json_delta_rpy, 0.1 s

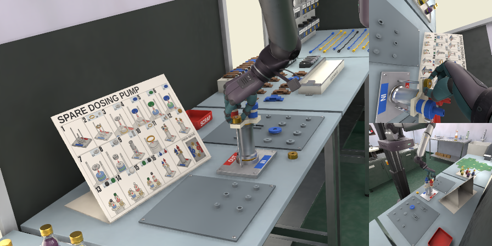R 486 52 963, 39 -31 -87, 62 78 0, 12, tips 17 28 124, 16 66 125, 7 45 62, -10 42 56, -22 42 51. Base. Camera -13 1120 1369, 50 -80 -32, -86 -49 -13

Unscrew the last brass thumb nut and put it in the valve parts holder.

{"arm": {"position": {"x": 1.7, "y": -0.3, "z": -0.2}, "rotation": {"roll": -0.4, "pitch": -0.1, "yaw": -11.1}, "grip": 0.16, "thumb": {"thumb_x": -0.1, "thumb_y": -1.9, "thumb_z": 0.0}, "index": {"index_x": -0.4, "index_y": 1.9, "index_z": 1.1}}}
